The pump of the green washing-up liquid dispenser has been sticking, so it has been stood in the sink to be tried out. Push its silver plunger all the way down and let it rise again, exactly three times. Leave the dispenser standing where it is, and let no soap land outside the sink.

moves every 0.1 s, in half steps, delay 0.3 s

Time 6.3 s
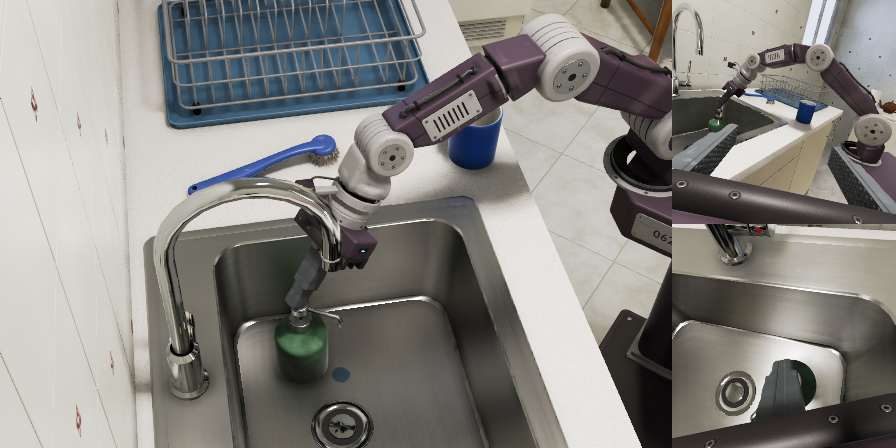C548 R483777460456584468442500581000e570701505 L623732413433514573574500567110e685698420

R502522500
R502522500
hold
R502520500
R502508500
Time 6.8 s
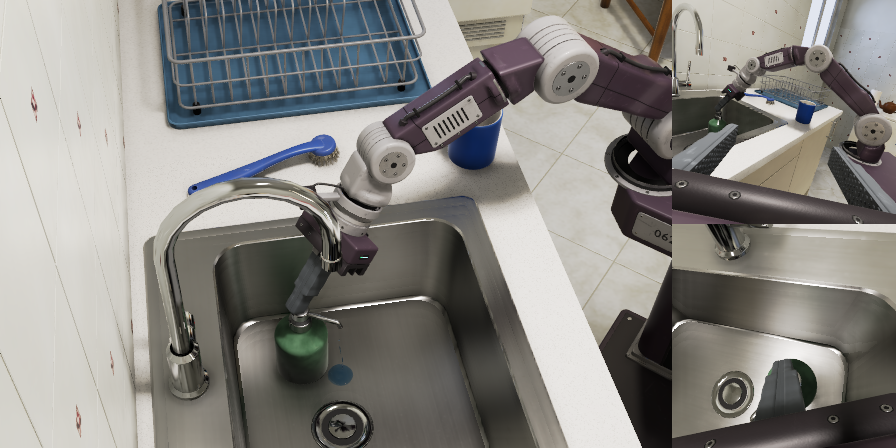C548 R483779460454583468442500582000e569702504 L624732413433513573574500567110e685698420

R502492500
R502476500
R502470500
R502480500
hold
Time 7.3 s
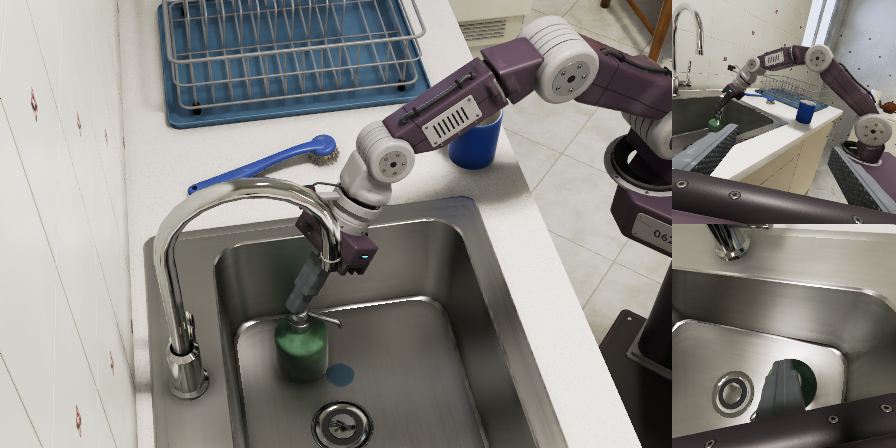C548 R483777459455584468442500581000e570701505 L623732413433513573574500567110e685698420

R501508502
R501522502
R502528500
R502524500
R502522500
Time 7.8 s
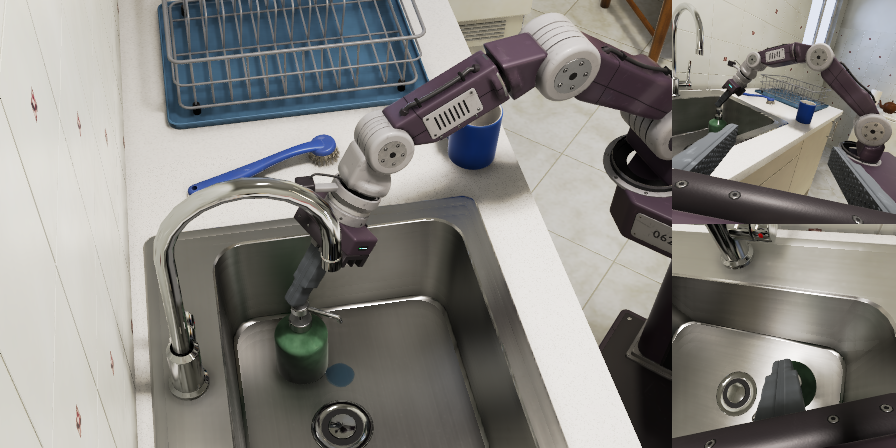C548 R483776459456584469442500581000e570701505 L623732413433514573574500567110e685698420

R502522500
R502520500
R502522500
hold
hold
